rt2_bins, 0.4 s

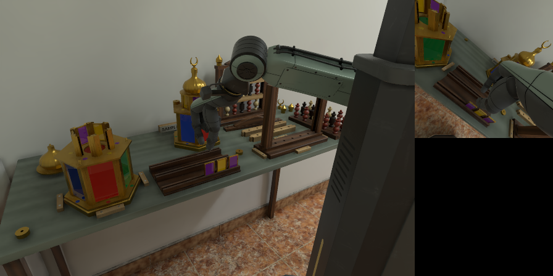R 149 370 119, 0 1 -100, 74 67 1, 7, tips 20 38 148, 21 75 150, 8 53 90, -13 48 79. Base. Camera -457 284 423, 89 12 -43, 13 -99 -1

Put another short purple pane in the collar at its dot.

0 130 114 111 127 128 110 239 128 128 128 128 128 128 128 128 128 128 128 128 128 128 128
